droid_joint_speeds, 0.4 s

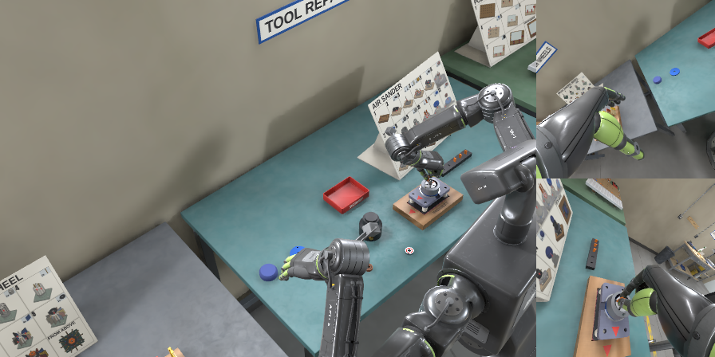R joints 107 44 -125 102 -89 109 -6, 405 -348 986, -3 -12 -99, -51 -85 12, 0, tips 15 41 124, 17 55 125, 7 45 64, -10 41 58, -21 41 52. L joints 97 88 -40 130 102 -106 44, 291 342 1248, 0 0 -100, -100 0 0, 96, tips 15 12 123, 21 -106 124, 4 -106 125, -13 -107 122, -28 -104 102. Torso joints 471. Base. Camera -199 862 2266, 55 -47 -69, -72 -69 -10

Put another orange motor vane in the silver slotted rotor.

[-0.04, -0.01, -0.01, -0.02, -0.02, -0.02, 0.01, 1.00, 0.000, 0.000, 0.000, 0.000, 0.000, 0.000, 0.000, 0.000, 0.000, 0.000, 0.000, 0.000, 0.000, 0.000, 0.000, 0.00, -0.01, 0.00, 0.00, -0.01, 0.00, 0.00, 0.00, 0.000, 0.000, 0.000, 0.000, 0.000, 0.000, 0.000, 0.000, 0.000, 0.000, 0.000, 0.000, 0.000, 0.000, 0.000, 0.000, 0.000, 0.000, 0.000]
